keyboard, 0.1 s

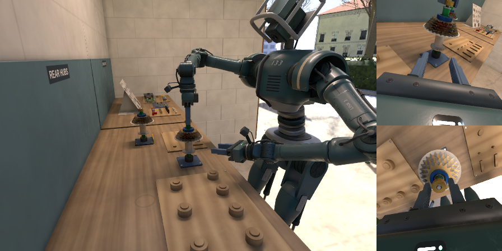R -6 260 910, 0 100 -2, -1 2 100, 39. L 113 359 822, -79 16 59, 60 0 80, 48. Base. Camera 453, -1 30 95, 100 2 0

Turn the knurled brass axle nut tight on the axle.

R> q13
